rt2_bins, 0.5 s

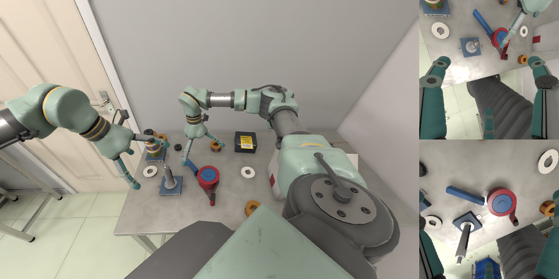R 485 -342 961, -12 2 -99, -98 15 12, 142, tips 0 -109 127, 94 55 129, -95 55 129. L 459 -113 1099, -11 -40 -91, -24 -88 41, 142, tips 0 82 147, 71 -41 147, -71 -41 147. Base. Head -41 43. Camera 89 -57 1483, 54 -48 -69, -66 -75 0

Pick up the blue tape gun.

0 150 142 66 129 133 143 0 128 128 128 128 128 128 128 128 128 128 128 128 128 128 128 0 128 128 128 128 128 128 128 128 128 128 128 128 128 128
